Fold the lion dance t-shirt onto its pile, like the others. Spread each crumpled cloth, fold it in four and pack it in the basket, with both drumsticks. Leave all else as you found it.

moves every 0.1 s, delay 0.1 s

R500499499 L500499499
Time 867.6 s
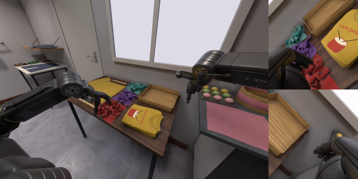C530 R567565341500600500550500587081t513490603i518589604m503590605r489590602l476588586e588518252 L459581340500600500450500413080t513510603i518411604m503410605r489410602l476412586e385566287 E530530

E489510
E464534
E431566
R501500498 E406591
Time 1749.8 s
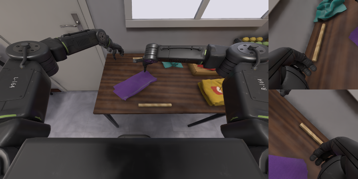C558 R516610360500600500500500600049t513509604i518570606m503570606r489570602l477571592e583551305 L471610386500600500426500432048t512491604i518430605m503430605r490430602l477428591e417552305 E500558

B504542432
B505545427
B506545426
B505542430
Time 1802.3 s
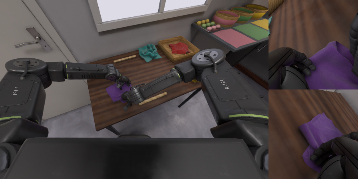C558 R488641310508599491433512573050t513508604i518570605m503571605r490571602l477572592e567561310 L482641340487599490421483441050t513492604i517428605m503430605r490429602l477427592e408562301 E500558

Li500498500
hold
R501500498500500500500m501500500 L500499500t500503500i500495500m500493500r500496500l500497499
R502493497501500501500 L500492499501500499500t500509500i501488500m500485500r500491500l500492497
R503484497501500502500i500501500 L499484499t500509500i501485499m500483499r500491500
R504475497502500502500 L497477498502500497500i501488499m500486499
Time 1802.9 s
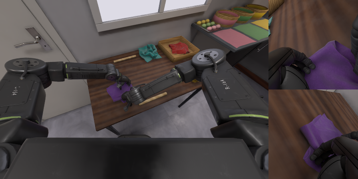C558 R488641309507599492433511573050t513508604i518570605m504571605r490571602l477572592e567561309 L482640340487599490421484440064t513497604i518421605m503421605r490423603l477422590e408562301 E500558

R506469499502502502500i499500500m499500500 L493472497502500497500t500503500i500499500m500498500
R513466503502504502500e518477497 L486471496503501496500i500504501m500504501
R521465508502508501500e523474495 L476471496503502497500i499505501m500506501
R531465514502511501500 L465472496503503497500m500504500
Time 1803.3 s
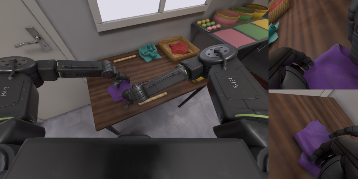C558 R490632310505600494434508575050t513508604i517571605m503571605r490571602l477572592e571556309 L480632340490599493421488440072t513502604i518417605m503416605r490419603l477419589e404559299 E500558

R537466517502513501500 L456474496502503497500
R540469519502514501500 L450479495502503497500i500501500
R541472520502513501500e537478482 L447484495502502497500
R540475521502513501500 L448490495502501497500e468495464
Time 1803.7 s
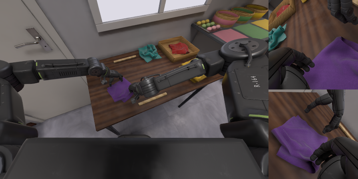C558 R499623314503600495443506582050t513508604i517571605m503571605r490571602l477572592e581549305 L469626339493600496419492442070t513502604i517419605m503419605r490419603l477419589e393555291 E500558

R539477524502512501500 L450495495502500497500e472497465
R538480526502511500500 L453498495501500497500e476497468
R537482527502511500500 L455500495501500497500
R534485526502510500500 L458501495501500498500
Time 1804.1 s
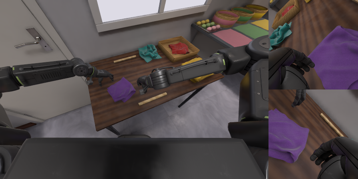C558 R512615323501600497455503589050t513508604i517571605m503571605r490571602l477572592e592543300 L452623338497600498418496443070t513502604i517420605m503419605r490419603l477419589e383554280 E500558

R531487525502509501500 L461501495501500498500
R528491523502507501500 L466502495501500499500
R523494519502506500500 L472502495501500499500
R516497513 L482502497
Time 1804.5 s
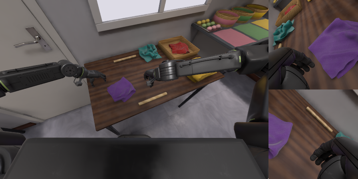C558 R522611330500600499463501593050t513508604i517571605m503571605r490571602l477572592e600541294 L440623337499600499418499443070t513502604i517420605m503419605r490419603l477419589e378554271 E500558

hold
hold
hold
L500499499
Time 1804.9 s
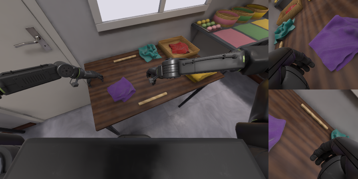C558 R525611333501600500466501594050t513508604i517571605m503571605r490571602l477572592e602541292 L436624337499600500418499443070t513502604i517420605m503419605r490419603l477419589e377554268 E500558

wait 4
R500499499
hold
hold
L507501499500499500500t500503500i500496500m500497500r500496500l500497499
L515503499
L523506500501498499500
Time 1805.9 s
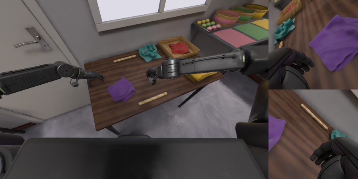C558 R524610333501600500466501594050t513508604i517571605m503571605r490571602l477572592e602541292 L437624337499600500418499443074t513504604i517417605m503418605r490417603l477417589e377554268 E500558

L528508500501497499500t500501500
L530512500501497499500
L531514500501497498500
L529518500502498498500
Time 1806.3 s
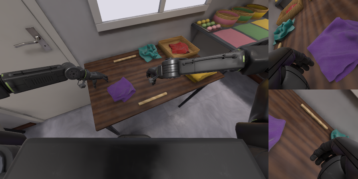C558 R524610333501600500466501594050t513508604i517571605m503571605r490571602l477572592e601540292 L445627337500600500420500440077t513506604i517416605m503416605r490416603l477416588e379555272 E500558

L527520500502498498500e513506520
L523522500e513510518
L520524500e513511517
L515524500501500499500e511513513
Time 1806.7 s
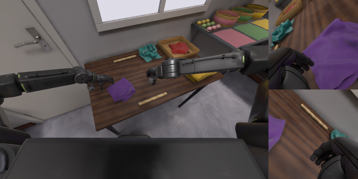C558 R524611333501600500466501594050t513508604i517571605m503571605r490571602l477572592e601541292 L453633337502600501421502439077t513506604i517416605m503416605r490415603l477416588e382558278 E500558

R500500498 L511521500e509512510
L507515500501500499500e506507507
Le504506504
hold
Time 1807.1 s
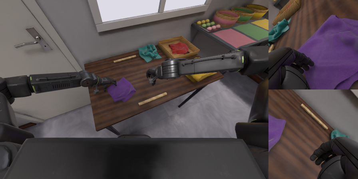C558 R524611333501600500466501594050t513508604i517571605m503571605r490571602l477572592e601541292 L456640337503600502421504439077t513506604i517416605m503416605r490415603l477416588e385561281 E500558

L501500499
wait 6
L500499499
hold
hold
L502499496
L504500494501500500500
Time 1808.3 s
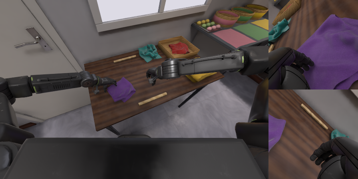C558 R524611333501600500466501594050t513508604i517571605m503571605r490571602l477572592e601541292 L456640338503600502421504439077t513506604i517416605m503416605r490415603l477416588e385562281 E500558

L506500491
L506500491
L505501492
L504503493
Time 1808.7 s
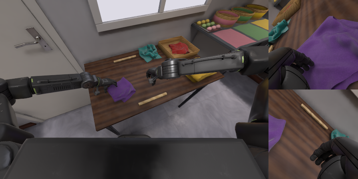C558 R524611333501600500466501594050t513508604i517571605m503571605r490571602l477572592e601541292 L458640336503600503421504439077t513506604i517416605m503416605r490415603l477416588e385563280 E500558

hold
hold
hold
hold
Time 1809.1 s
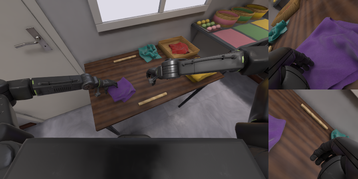C558 R524611333501600500466501594050t513508604i517571605m503571605r490571602l477572592e601541292 L458641334503600503421505439077t513506604i517416605m503416605r490415603l477416588e385564280 E500558

hold
L501501499
L501503499
L501504499
L500505499
L500505499
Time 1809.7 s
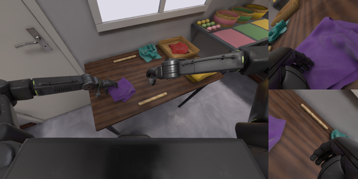C558 R524611333501600500466501594050t513508604i517571605m503571605r490571602l477572592e601541292 L459642334503600503421505439077t513506604i517416605m503416605r490415603l477416588e385564280 E500558

L500505499
L500506499
hold
L500504499m500499500
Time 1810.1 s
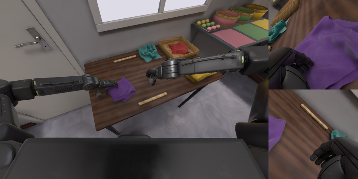C558 R524611333501600500466500594050t513508604i517571605m503571605r490571602l477572592e601541293 L459643335503600503421505439077t512506604i517416605m503416605r490415603l477416588e385565281 E500558

hold
Lt500498501
hold
hold
Lm501499501
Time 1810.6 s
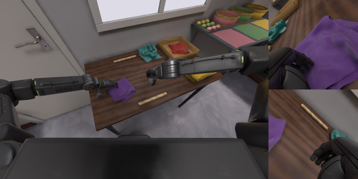C558 R524611333501600500466501594050t513508604i517571605m503571605r490571602l477572592e601541293 L459643335503600503421505439078t512506604i517416605m503416605r490415603l477416588e386565281 E500558

Li500501500
Lm501498501
Lt500497500i500503500m500503501r500502500l500502501
L498504498t500492500i500508500m500509500r500507500l500507503
L497504497t500488500i500512500m500512500r500511500l500510504
L496504496t500486500i500512500m500512500r500511500l500510503
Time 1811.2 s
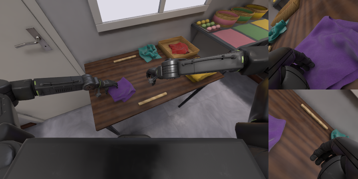C558 R524611333501600500466501594050t513508604i517571605m503571605r490571602l477572592e601541293 L459643335503600503421505439073t513506604i517421605m503419605r490420603l477421590e385565281 E500558

L496504496500500499500t500485501i500512500m500512500r500511500l500511501
L496504496t500486500i500512500m500512500r500511500l500511500
L496504496t500486500i500512500m500512500r500512500l500510499
L496504496t500486500i500511500m500512500r500511500l500509500
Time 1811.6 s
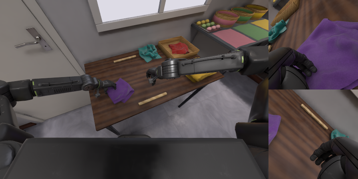C558 R524611333501600500466500594050t513508604i517571605m503571605r490571602l477572592e601541293 L458643334504600503421505439052t512499604i517435606m503434605r490434603l477435592e385564280 E500558

L496504496501500499500t501486501i500506500m500505500r500506499l500504500
L496504496t501486500i500506499m500505500r500504499l500503500
L496504496t501487500
L497504496t500487500i500503500r500501500
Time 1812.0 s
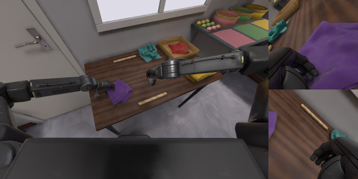C558 R524611333501600500466501594050t513508604i517571605m503571605r490571602l477572592e601541293 L456642333504600504421505439035t512490605i517443605m504443605r490443602l477442592e384564279 E500558

L497504496501500498500t501493500i500502500r500503500l500503500
L497504497t502482497i500508498m500505499r500506500l500506500
L496504497t503471491i500515495m500509497r500507500l500507500
L496503497t504468490i500515495m500509497r500506500
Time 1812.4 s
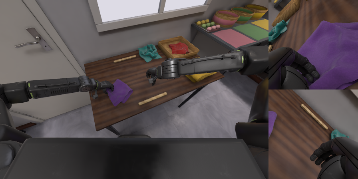C558 R524611333501600500466501594050t513508604i517571605m503571605r490571602l477572592e601541293 L455642332504600504421506439022t512483604i517449604m503447605r490448602l477446592e383564278 E500558

L497502497t502481493i499510497m500507498r500505500l500505500
L497501495501500499500t500496499i499505499m500504500r500504500l500504500
R500499499 L496502495t500500501i499504500m500502501r500504500l500505500
L496503495t500502502i500503501m500502501r500504500l500504500
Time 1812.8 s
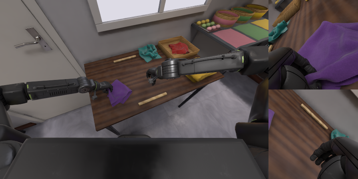C558 R524611333501600500466501594050t513508604i517571605m503571605r490571602l477572592e601541292 L454643331506600505421507439000t514466601i517454603m503453603r490453602l477452592e382564276 E500558

L495504496t500503502r500504500l500504500
L495505496500500499500t499503501r500504500l500503500
L495505496t499502501m500502501r500504500l500503500
L496504496t499503501
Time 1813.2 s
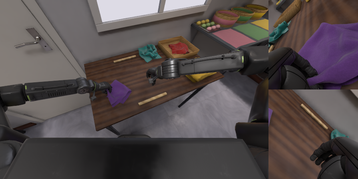C558 R524611333501600500466501594050t513508604i517571605m503571605r490571602l477572592e601541293 L453643331507600505421509439002t513470603i517456604m503454604r489458602l477457592e381564275 E500558

Li501500501
Ll500501500
Lr500501500l500501500
hold
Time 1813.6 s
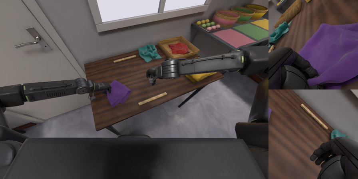C558 R524611333501600500466501594050t513508604i517571605m503571605r490571602l477572592e601541293 L453642330507600506421509439003t513472603i518456605m503455605r489460602l477459592e381564274 E500558

Lt500502501m500501500r500501500l500501500
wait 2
L499504498t500497500i500503500m500502500r500501500l500501500
L499503498t501491497i499507498m500504499
Lt501483494i499511496m500507498
Lt502481492i499511495m501507497
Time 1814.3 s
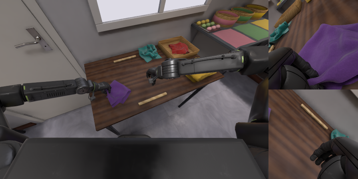C558 R524611333501600500466501594050t513508604i517571605m503571605r490571602l477572592e601541293 L453642330507600505421509439000t513470604i517458605m503457605r489461603l477460592e381564274 E500558

Li499511495
Lm501506498
Li499512495
hold
Lt502482493m500506497
L499503498
hold
Lt501481492
hold
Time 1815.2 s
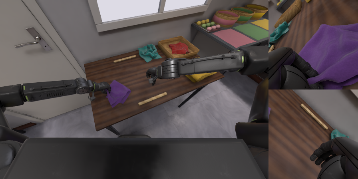C558 R524611333501600500466501594050t513508604i517571605m503571605r490571602l477572592e601541293 L453642330507600505421509439000t514470604i518458605m504458605r489461603l477460592e381563274 E500558

L499500498
L500497499500500501500
L500494499
L501490499m500506497
L501487499500500501500
L502486499
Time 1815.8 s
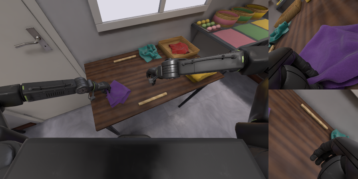C558 R524611333501600500466501594050t513508604i517571605m503571605r490571602l477572592e601541292 L453641330507600505421508439000t514470604i518458605m504459605r489462603l477460592e380563273 E500558

L502486500499500501500
L502488500i498513494
L502492500
Lm501506497
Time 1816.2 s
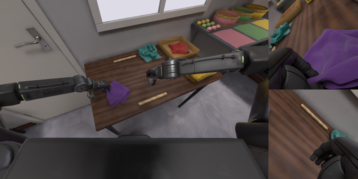C558 R524611333501600500466501594050t513508604i517571605m503571605r490571602l477572592e601541292 L453637330506600505421507439000t513470604i518458605m503459605r489462603l477460592e380561273 E500558

Li497512495
hold
Lt501480492i497513494m500508497
hold
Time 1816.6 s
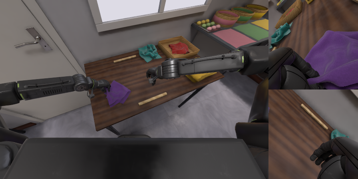C558 R524611333501600500466501594050t513508604i517571605m503571605r490571602l477572592e601541292 L453636330505600504421507439000t513470604i518458605m504459605r489462603l477460592e380561273 E500558

hold
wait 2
L502500498500497500500
L503500497500493500500
L505500496500489500500
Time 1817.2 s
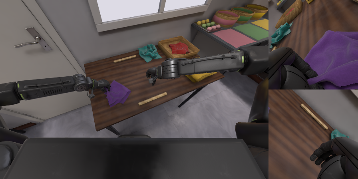C558 R524611333501600500466501594050t513508604i517571605m503571605r490571602l477572592e601541292 L454636330505600504421507439000t512470604i516458605m504459606r489462603l477460592e380561273 E500558

L506500495500487500500
L507501495500485500500
L507502495501484500500
L506505496501483500500
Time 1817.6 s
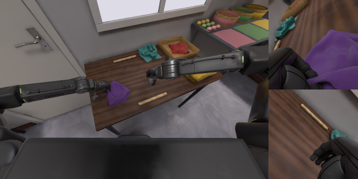C558 R524611333501600500466501594050t513508604i517571605m503571605r490571602l477572592e601541292 L455636329505600504429506430000t512470604i516458605m504459606r489462603l477460592e380564272 E500558

L506508496502483499500
L504511497501485499500
L504512497501487499500
L502509498
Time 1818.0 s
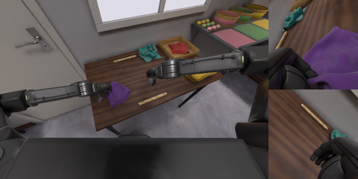C558 R524611333501600500466501594050t513508604i517571605m503571605r490571602l477572592e601541292 L457639328504600506444508418000t512470604i516458605m504459606r489462603l477460592e380569271 E500558

hold
hold
hold
hold
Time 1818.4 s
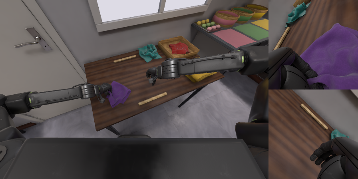C558 R524611333501600500466501594050t513508604i517571605m503571605r490571602l477572592e601541292 L457641328504600507449508415000t512470604i516458605m504459606r489462603l477460592e381572271 E500558

hold
L500501499
L500503499
L501504499
L501504499
L501504499
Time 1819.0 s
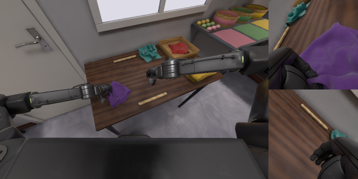C558 R524611333501600500466501594050t513508604i517571605m503571605r490571602l477572592e601541293 L457642328504600507448508415000t512470604i516458605m504460606r489462603l477460592e381572271 E500558

hold
hold
L500503499
hold
hold
L500503499
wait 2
L500503500t502483494i500510496m500503498r500497500l499497501
L501503501t501499499i502493501m499489501r499485502l496487503
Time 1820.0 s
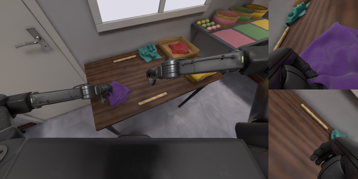C558 R524611333501600500466501594050t513508604i517571605m503571605r490571602l477572592e601541293 L457642328504600507448508415000t513470604i516458605m504460605r489462603l477460592e381572271 E500558

L502503502t500518501i502475501m499473501r499470501l499473501
L502502502t500525501i501471500m500470501r499471500l501470499
L502502502499500501500t500528500i500474499m501475499r501483498
L502502502t500526499i499482497m501483498r502491498
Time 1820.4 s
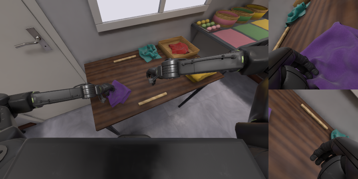C558 R524611333501600500466501594050t513508604i517571605m503571605r490571602l477572592e601541293 L458642329505600507448508415026t513477604i518439607m503439606r488436604l475437595e382573272 E500558

L501503502t500522498i500494499m500494499r501495499l500494498
L501503502t501517498i500499500m500499500l500496499
L501503502m500502501
L502502502t500495502i500504501m500501501r500504500l500502499
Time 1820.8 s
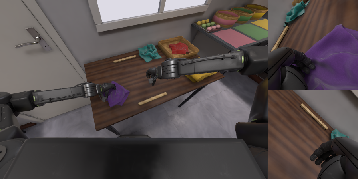C558 R524611333501600500466501594050t513508604i517571605m503571605r490571602l477572592e601541293 L458642330503600506448506415065t513503603i517425605m504425605r489426602l477426592e383573273 E500558

L502502503t500481502i500507500m500502500
L502503503500500500500t501472501i500511500m500504500
L502503504t501471499i500510499
L502504504t501499500i500494500m500499500r500496500l500497500
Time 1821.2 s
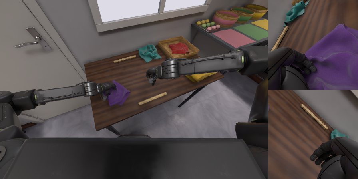C558 R524611333501600500466500594050t513508604i517571605m503571605r490571602l477572592e601541293 L459642331503600505448506415053t512495605i517432605m504427605r489430602l477429591e383573275 E500558

L502503504t501510500l500495500
L502503503t501515500
L502503502500500500500t501514500l500499500
L501503502t501513500
